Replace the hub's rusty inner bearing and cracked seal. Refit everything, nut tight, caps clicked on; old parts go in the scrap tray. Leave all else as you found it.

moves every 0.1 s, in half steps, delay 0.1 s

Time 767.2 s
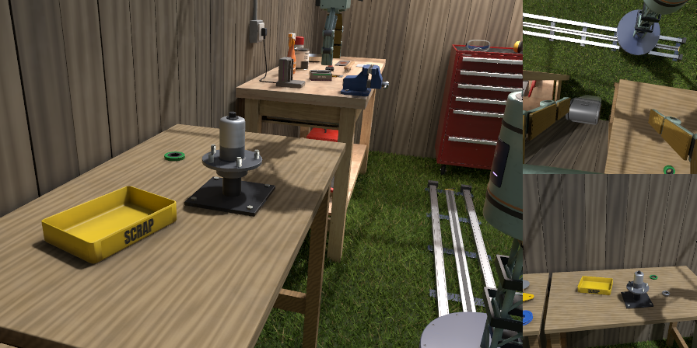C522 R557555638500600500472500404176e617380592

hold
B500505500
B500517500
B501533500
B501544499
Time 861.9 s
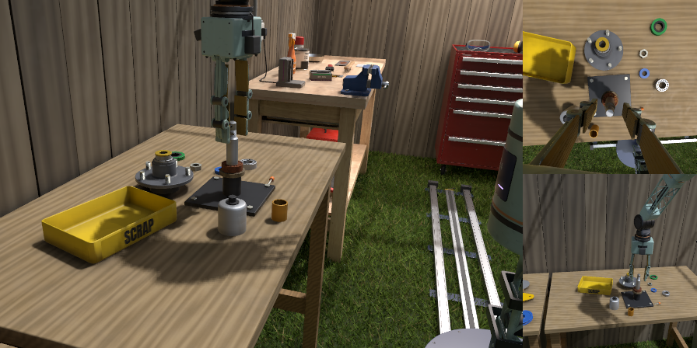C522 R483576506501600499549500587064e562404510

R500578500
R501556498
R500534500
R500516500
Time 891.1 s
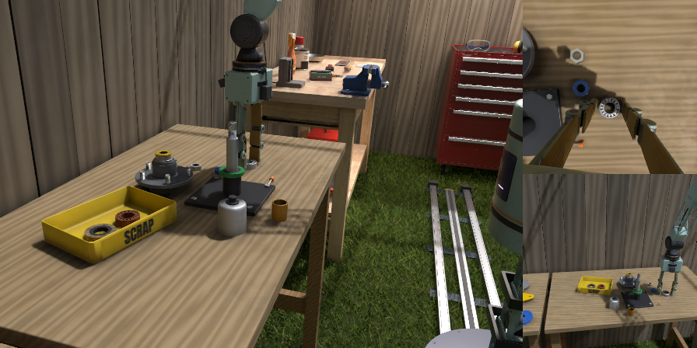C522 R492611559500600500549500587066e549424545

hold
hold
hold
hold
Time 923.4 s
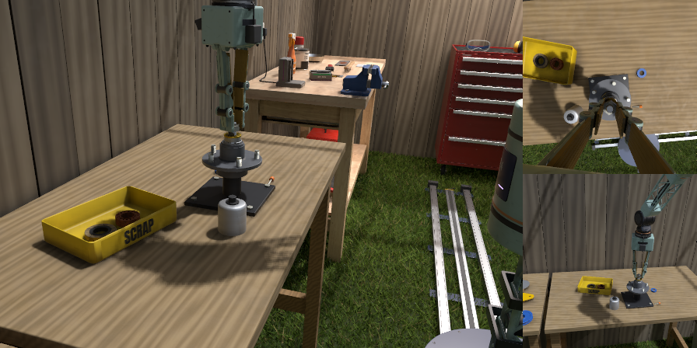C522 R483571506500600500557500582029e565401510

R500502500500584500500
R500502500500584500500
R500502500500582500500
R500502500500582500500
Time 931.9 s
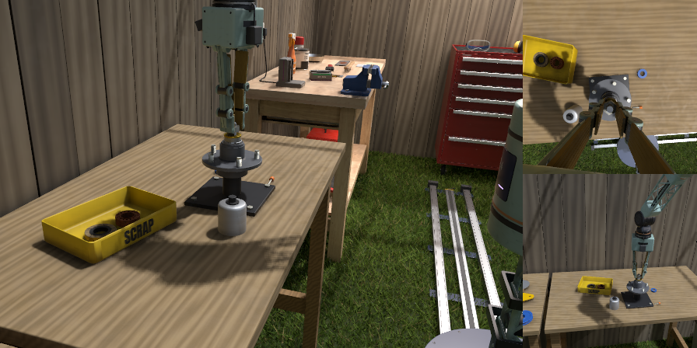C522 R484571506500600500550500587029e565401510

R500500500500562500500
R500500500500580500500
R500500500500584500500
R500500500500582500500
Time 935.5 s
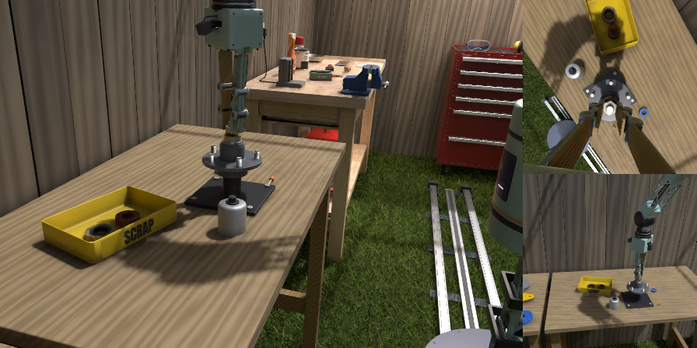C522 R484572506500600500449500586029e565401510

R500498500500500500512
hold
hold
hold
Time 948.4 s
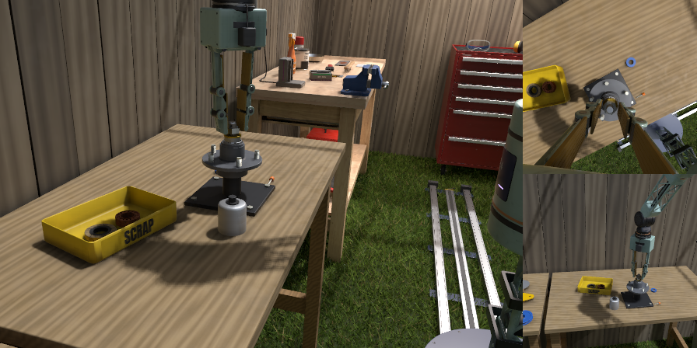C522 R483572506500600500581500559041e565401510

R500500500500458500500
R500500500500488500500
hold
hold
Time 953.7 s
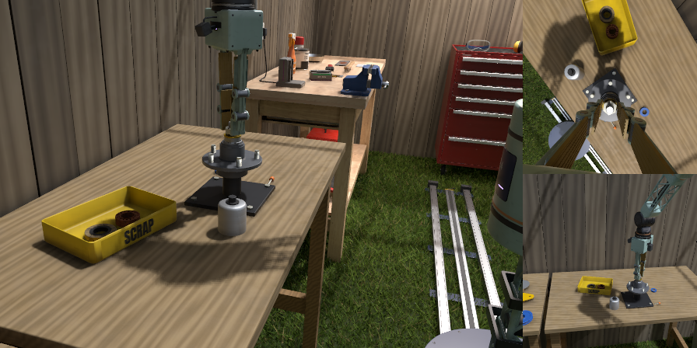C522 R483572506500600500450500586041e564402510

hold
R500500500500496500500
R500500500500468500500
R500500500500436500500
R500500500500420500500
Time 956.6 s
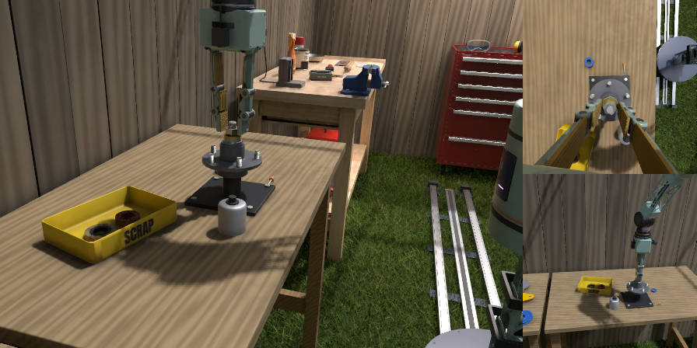C522 R483572506500600500592500462041e564402510

R500500500500418500500
R500500500500418500500
R500500500500416500500
R500500500500416500500
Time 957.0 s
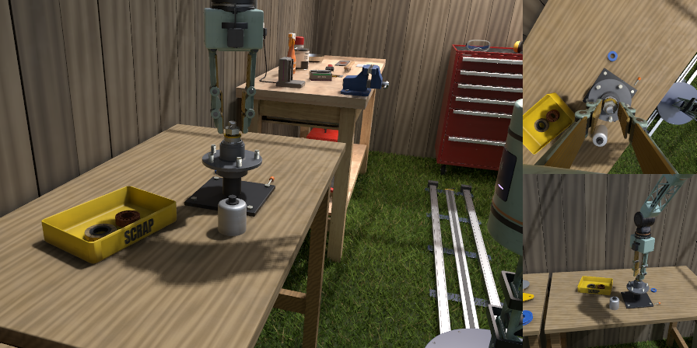C522 R483572506500600500597500523041e564402510

R500500500500418500500
R500500500500418500500
R502500501500424500500
R502500501500454500500
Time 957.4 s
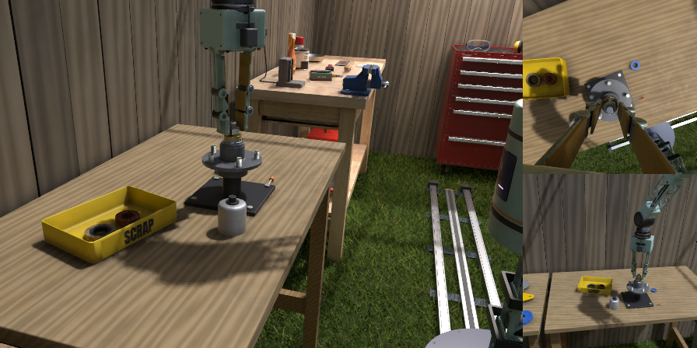C522 R483572506500600500566500575041e564402510

R500500500
hold
hold
R500500500500500500460
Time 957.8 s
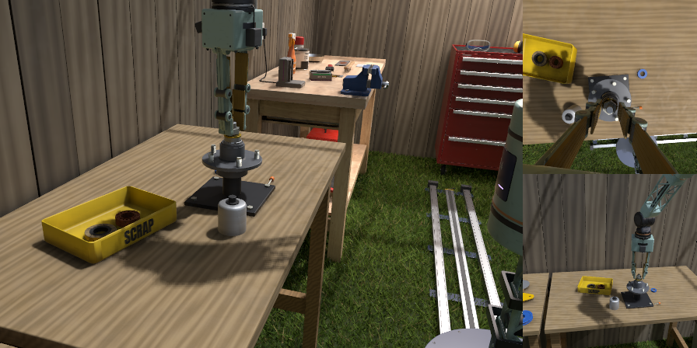C522 R484572506500600500549500587041e564402510

hold
hold
hold
hold
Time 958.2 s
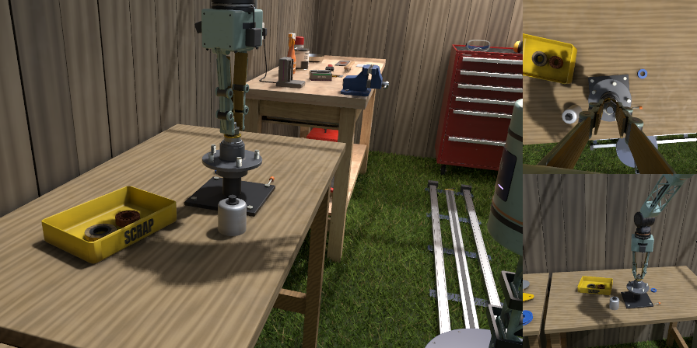C522 R483572506500600500549500587029e564402510

hold
R500500500500508500500
R500500500500538500500
R500500500500568500500
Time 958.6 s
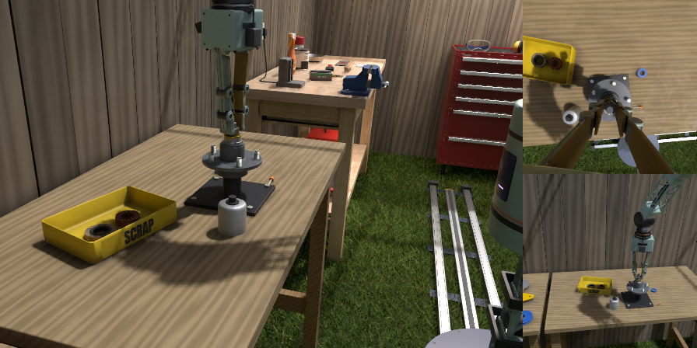C522 R483572506500600500551500586029e564402510

R500500500500582500500
R500500500500584500500
R500500500500584500500
R502500501500584500500
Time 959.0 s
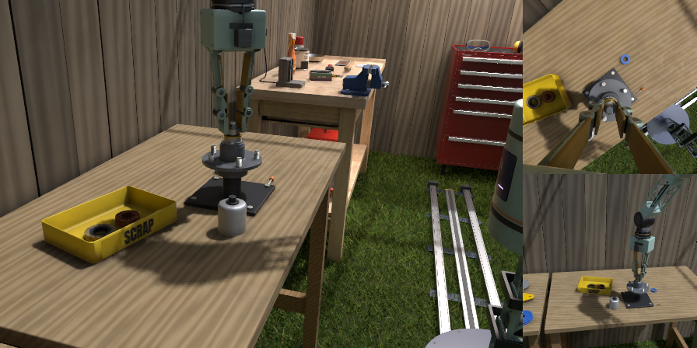C522 R483572506500600500589500546029e564402510

R502500501500582500500
R500500500500582500500
R500500500500584500500
R500500500500584500500
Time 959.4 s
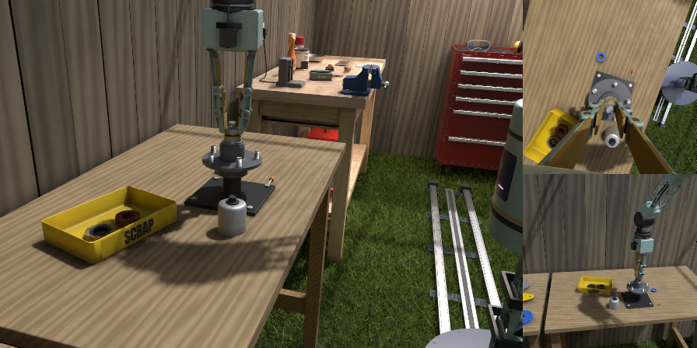C522 R483572506500600500599500486029e564402510

R502500501500582500500
R502500501500582500500
R502500501500584500500
R502500501500584500500
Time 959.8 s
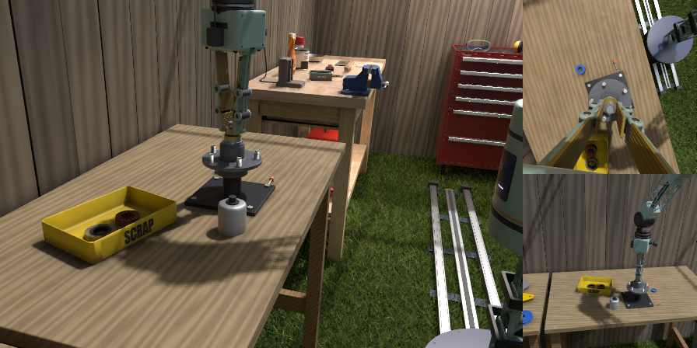C522 R483572506500600500573500431029e564402510

R502500501500582500500
R502500501500582500500
R500500500500584500500
R502500501500584500500
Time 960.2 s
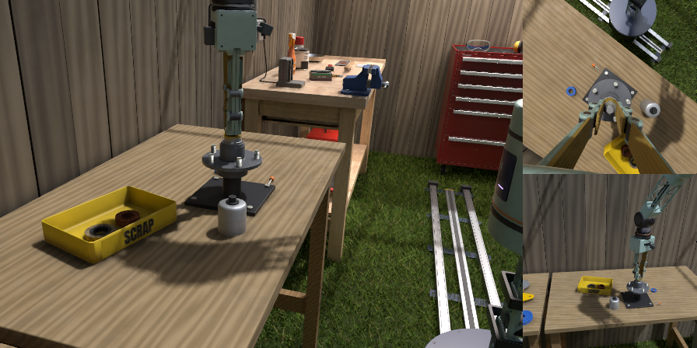C522 R483572506500600500520500402029e564402510

R502500501500582500500
R502500501500584500500
R500500500500584500500
R500500500500582500500
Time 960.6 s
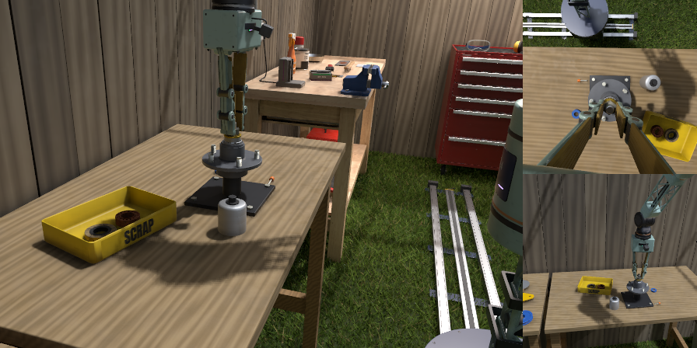C522 R483572506500600500458500409029e564402510

R500500500500582500500
R500500500500584500500
R500500500500584500500
R500500500500582500500
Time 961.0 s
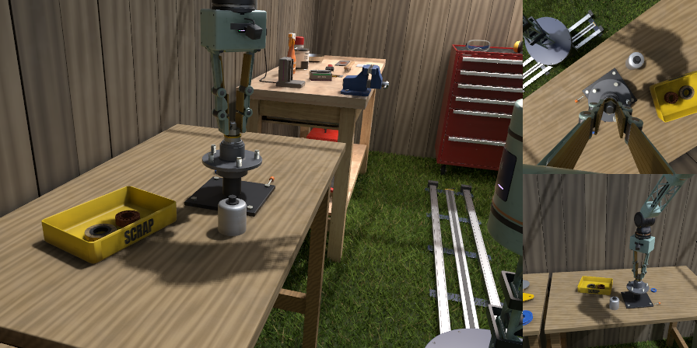C522 R483573506500600500410500457029e564402510

R500500500500582500500
R500500500500584500500
R500500500500584500500
R500500500500584500500
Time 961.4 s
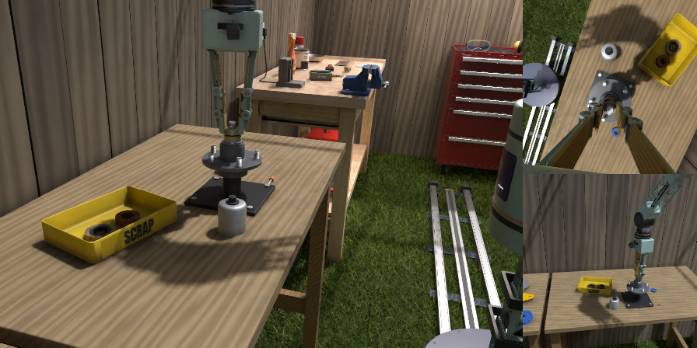C522 R483573506500600500402500517029e564402510

R500500500500582500500
R500500500498582499500
R500500500500584500500
R500500500500570500500
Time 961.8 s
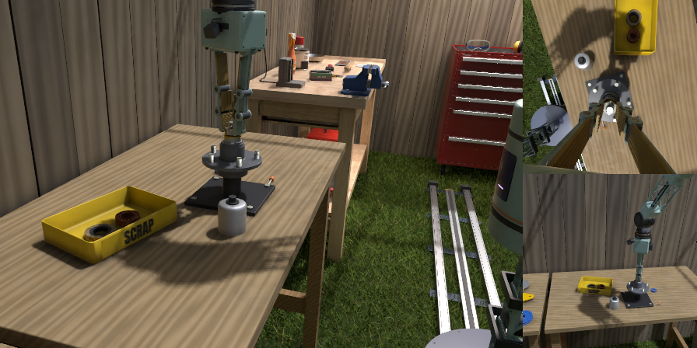C522 R483573506500600500430500571029e564402510

R500500500498538499500
R500500500500512500500
hold
hold
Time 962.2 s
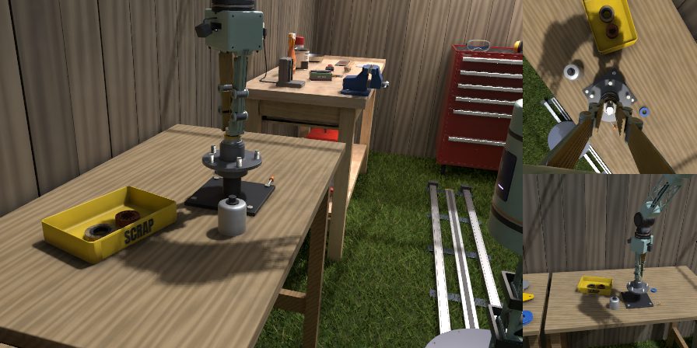C522 R483573506500600500450500586029e564402510

R500500500500500500512
hold
hold
hold
R500500500500486500500
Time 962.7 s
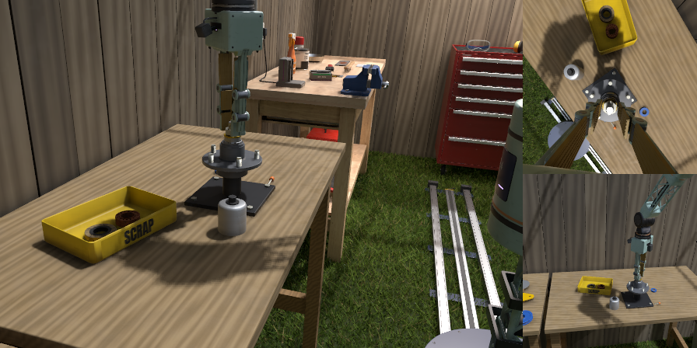C522 R483573506500600500450500586041e564402510

R500500500500454500500
R500500500500428500500
R500500500500418500500
R500500500500418500500
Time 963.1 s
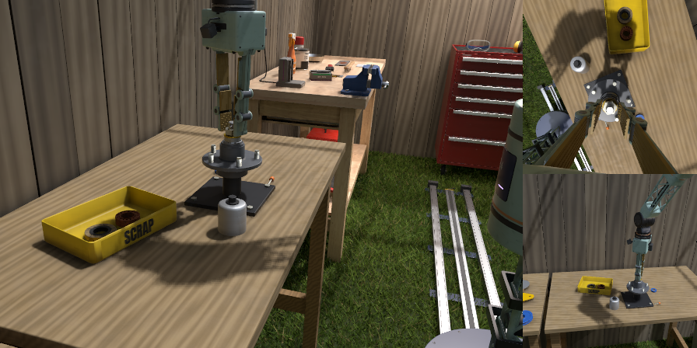C522 R483573506500600500432500573041e564402510

R500500500500416500500
R500500500500416500500
R500500500500418500500
R500500500500418500500
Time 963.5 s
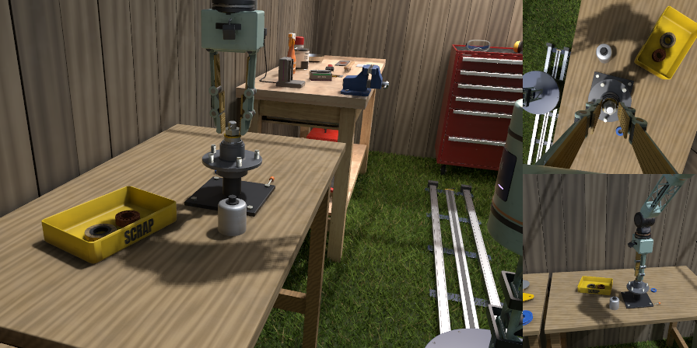C522 R483573506500600500402500520041e564402510

R500500500500416500500
R500500500500416500500
R500500500501418498500
R500500500501418498500
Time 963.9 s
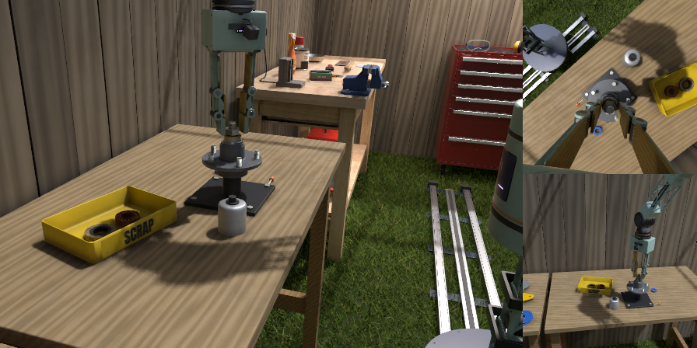C522 R483573506500600500412500453041e564402510

R500500500500416500500
R502500501500416500500
R502500501500418500500
R500500500500418500500
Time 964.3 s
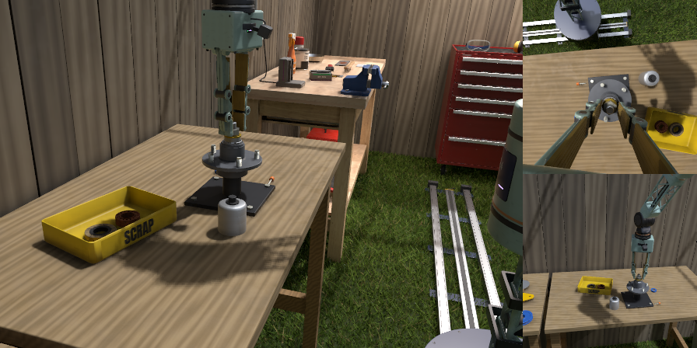C522 R484573506500600500456500410041e564402510

R500500500500416500500
R500500500500416500500
R500500500500418500500
R500500500500418500500
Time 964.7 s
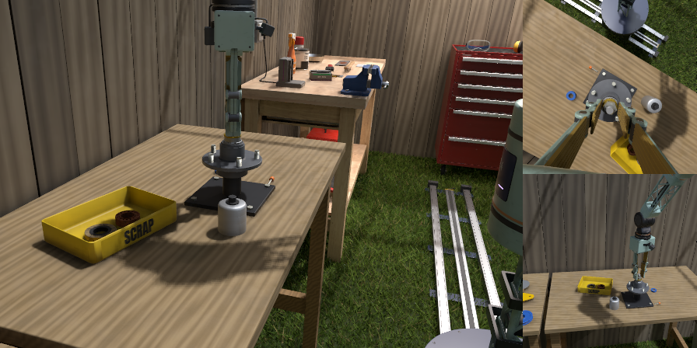C522 R484573506500600500516500401041e564402510

R500500500500418500500
R498500499500418500500
R500500500500416500500
R500500500500416500500
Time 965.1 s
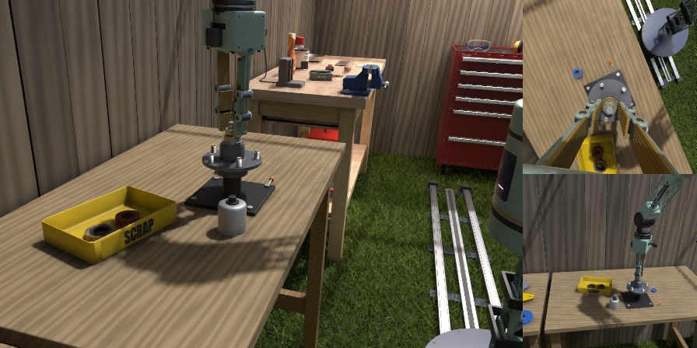C522 R484573506500600500570500429041e564402510

R500500500500416500500
R500500500500418500500
R500500500500418500500
R500500500500418500500
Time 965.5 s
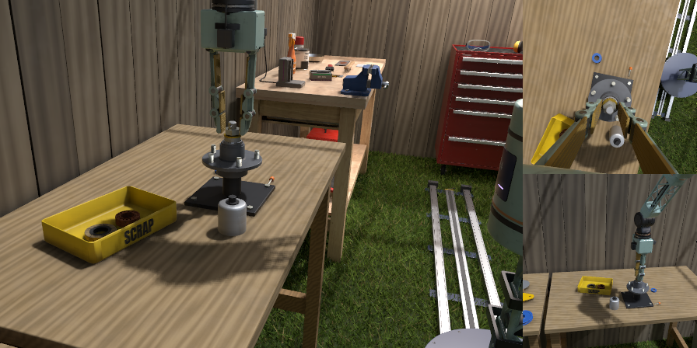C522 R484573506500600500599500483041e564402510

R500500500500418500500
R500500500500416500500
R500500500500416500500
R500500500500416500500
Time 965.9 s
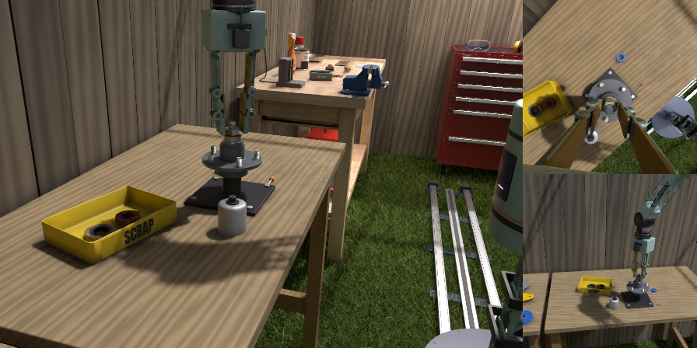C522 R484573506500600500590500543041e564402510

R500500500500418500500
R500500500500436500500
R500500500500468500500
hold
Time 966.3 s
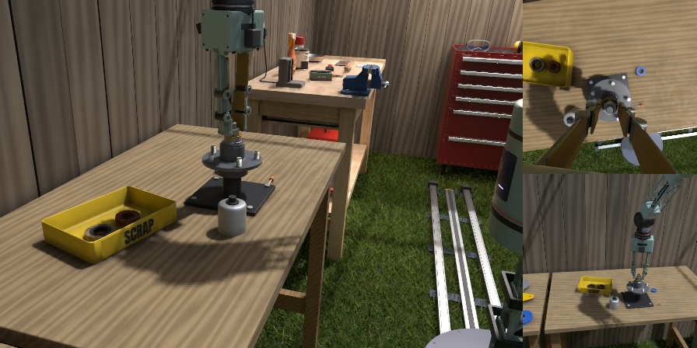C522 R484573506500600500556500583041e564402510

hold
R500500500500502500460
hold
hold
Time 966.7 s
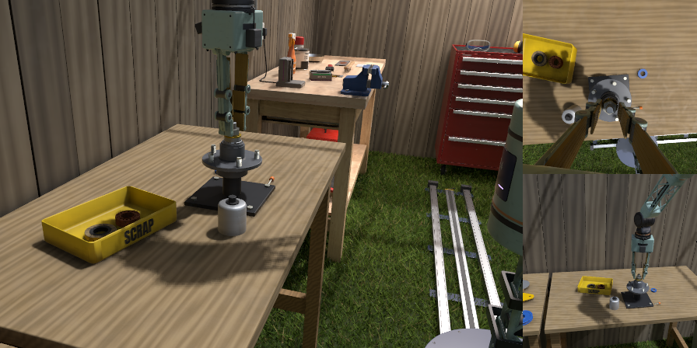C522 R484573506500600500549500587040e564402510

hold
hold
hold
R500500500500506500500
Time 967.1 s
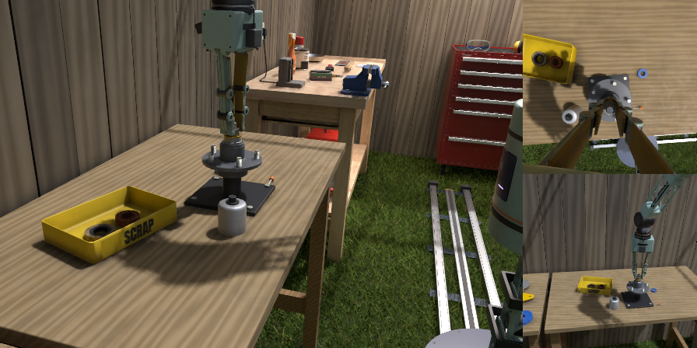C522 R484573506500600500549500587029e564402510

R500500500500534500500
R500500500500566500500
R500500500500582500500
R500500500500584500500
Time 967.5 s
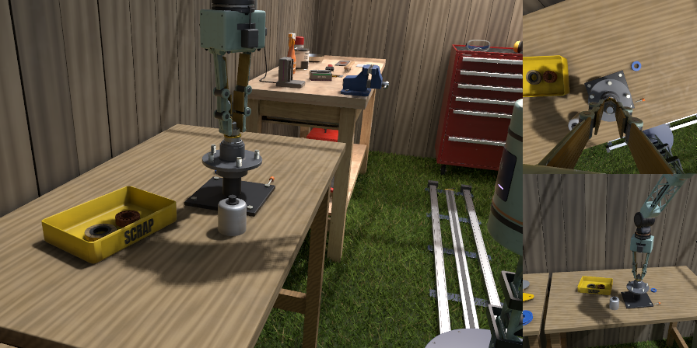C522 R484573506500600500569500572029e564402510

R500500500500582500500
R500500500500582500500
R502500501500584500500
R502500501500584500500
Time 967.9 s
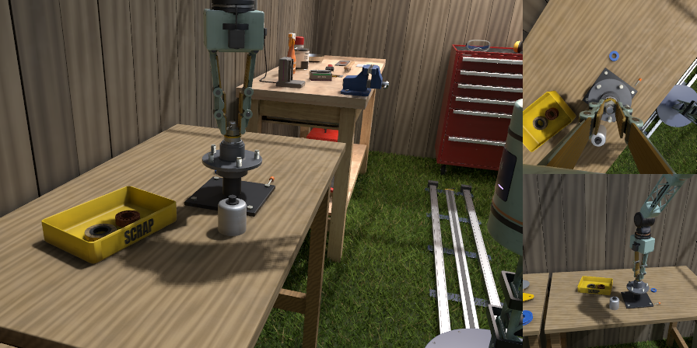C522 R483573506500600500599500511029e564402510

R502500501500582500500
R502500501500582500500
R502500501500584500500
R502500501500584500500
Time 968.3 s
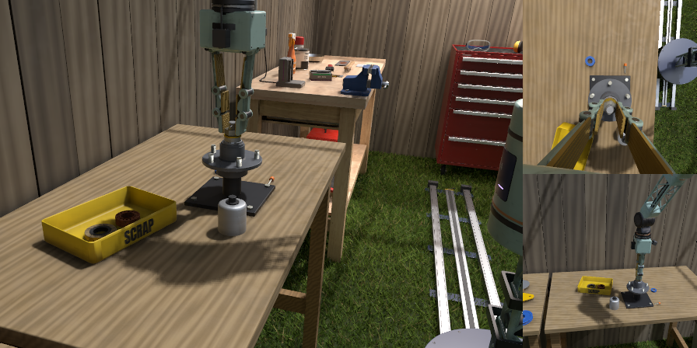C522 R483573506500600500587500451029e564402510

R502500501500584500500
R502500501500584500500
R502500501500582500500
R502500501500582500500
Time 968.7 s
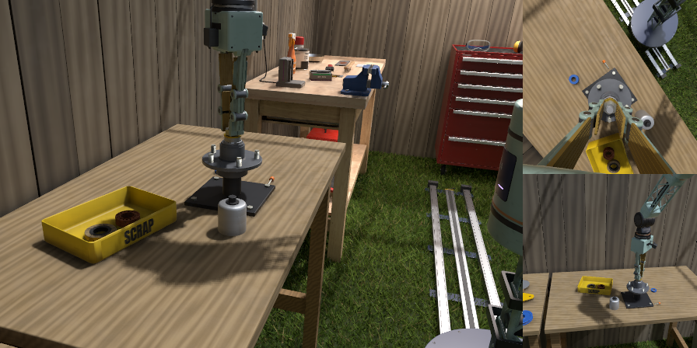C522 R483573506500600500542500409029e564402510

R502500501500584500500
R502500501500584500500
R502500501500582500500
R502500501500582500500
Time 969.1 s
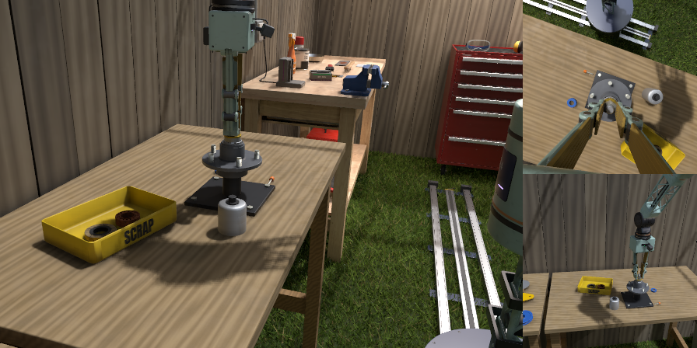C522 R483573506500600500482500402029e564402510

R502500501500584500500
R502500501500584500500
R502500501500584500500
R502500501500584500500
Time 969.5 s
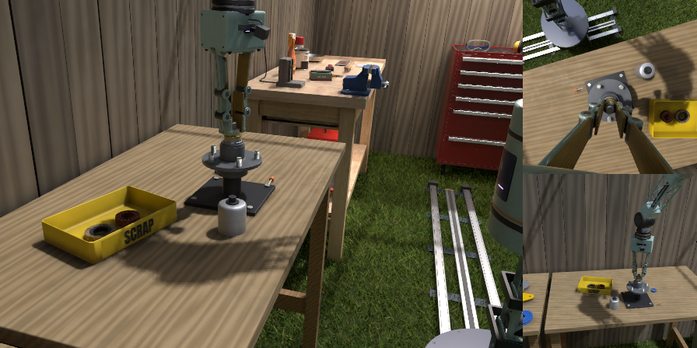C522 R483573506500600500434500425029e564402510

R500500500500584500500
R500500500500582500500
R500500500500582500500
R500500500500584500500
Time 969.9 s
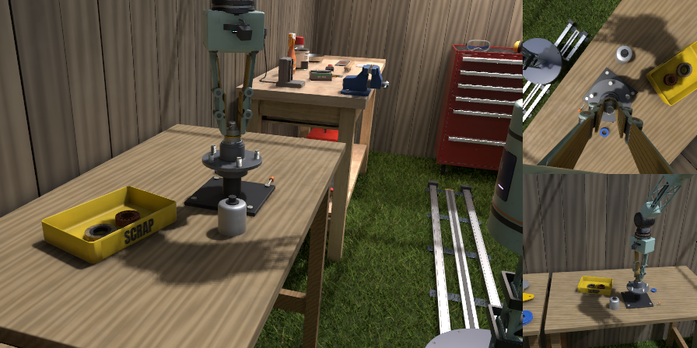C522 R483573506500600500403500478029e564402510

R500500500500584500500
R500500500500584500500
R500500500500584500500
R500500500500582500500
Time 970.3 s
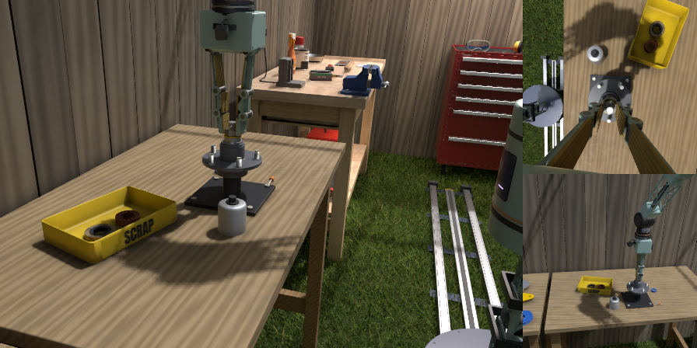C522 R483573506500600500411500546029e564402510

R500500500500574500500
R500500500500562500500
R500500500500548500500
R500500500500536500500
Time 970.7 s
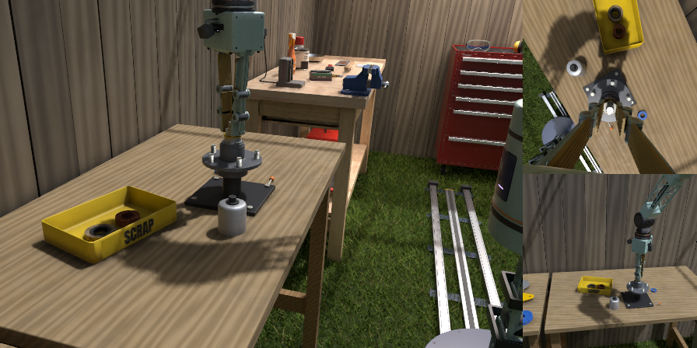C522 R484573506500600500444500583029e564402510

R500500500500524500500
R500500500500514500500
hold
hold
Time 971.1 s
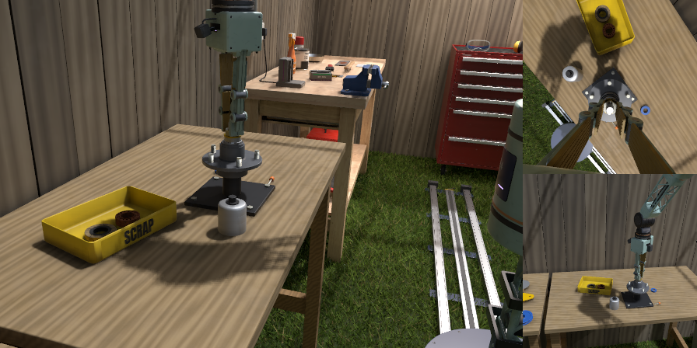C522 R484573506500600500454500589029e564402510

R500500500500506500514
hold
hold
hold
hold
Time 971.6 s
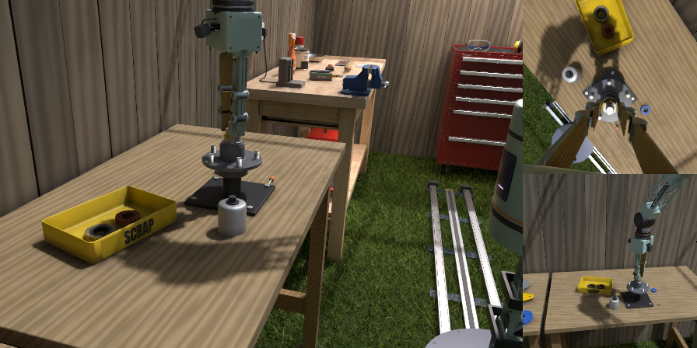C522 R484573506500600500456500590044e564402510

hold
R500466500
R501434503
R499422513500488500500
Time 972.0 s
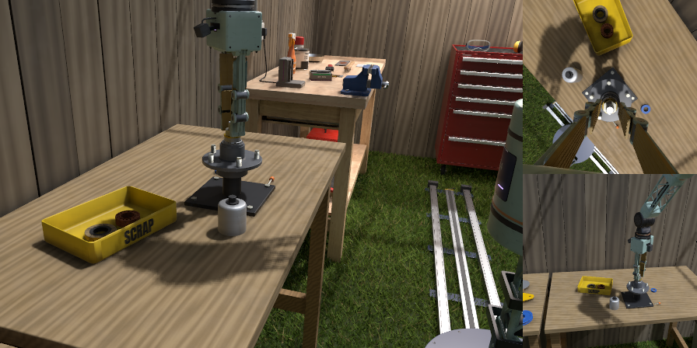C522 R484573506500600500457500590044e565401510

R492444530500476500500
R484484558499470497500
R483516580499470497512
R479546592498470499500
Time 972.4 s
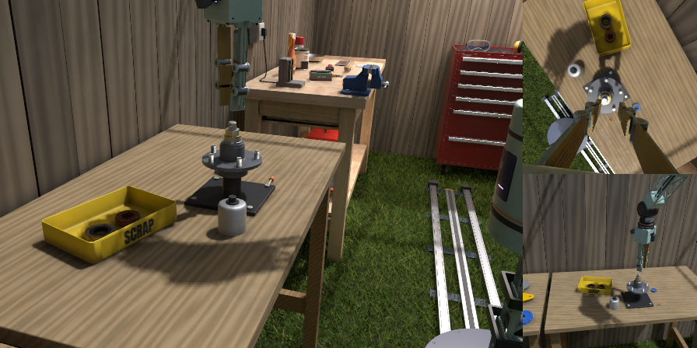C522 R482559512500600500445500583044e570396514

R479558592500470500500
R480560590502468501500
R479568587503468502500
R482578578502470504500
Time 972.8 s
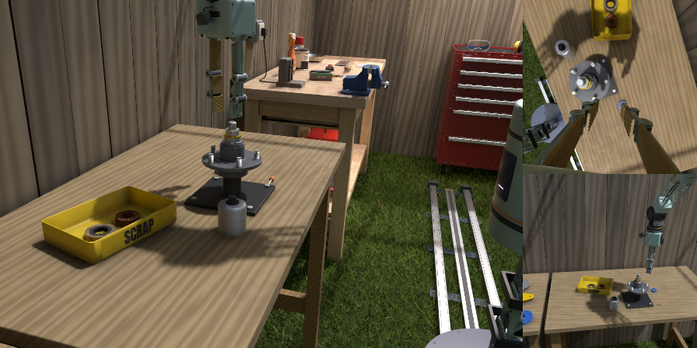C522 R478570531501600499427502568056e562404525

R486590564502470504500
R491600543503470502500
R495600525503470502500
R497580512502470504500
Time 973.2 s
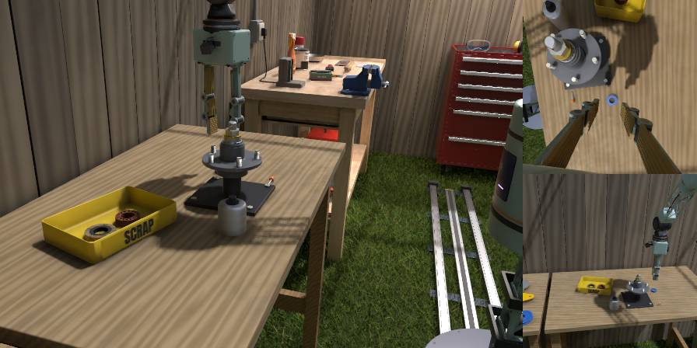C522 R475588545501600499414502550056e553416534

R499556506502472504500
R500526500502482504500
hold
hold
